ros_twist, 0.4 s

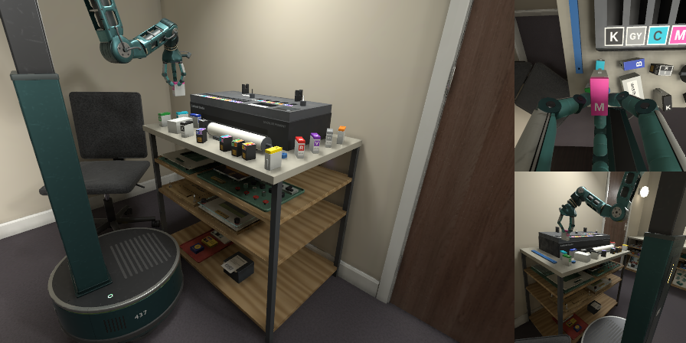R 417 176 991, 5 4 -100, -41 -91 -6, 22, tips 0 -21 152, 16 9 152, -15 9 151. Base. Camera -142 -1149 1107, 58 71 -38, 78 -63 2

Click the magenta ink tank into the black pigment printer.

twist: {linear: {x: 0.201, y: -0.176, z: 0.073}, angular: {x: 0.08, y: -0.14, z: 0.02}}
gripper: {position: 0.007}
thumb: {thumb_x: 0.000, thumb_y: 0.000, thumb_z: 0.000}
index: {index_x: 0.000, index_y: 0.000, index_z: 0.000}
middle: {middle_x: 0.000, middle_y: 0.000, middle_z: 0.000}
cmd_vel: {linear: {x: 0.000, y: 0.000}, angular: {z: 0.000}}
